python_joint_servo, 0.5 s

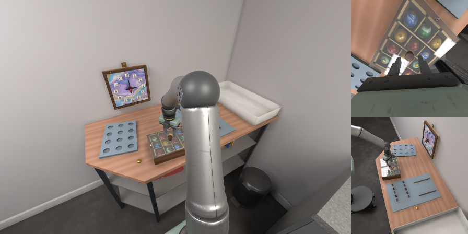R joints 22 28 9 102 -6 50 44, 533 -134 121, 0 0 -100, -81 -58 0, 46. Torso joints 530. Camera 8 109 704, 69 -37 -62, -47 -88 0
arm.servo_j([0.389, 0.493, 0.158, 1.783, -0.099, 0.872, 0.768])
arm.gripper.move(0.046)
torso.move(0.530)

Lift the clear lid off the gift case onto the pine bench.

arm.servo_j([0.380, 0.536, 0.148, 1.806, -0.106, 0.807, 0.774])
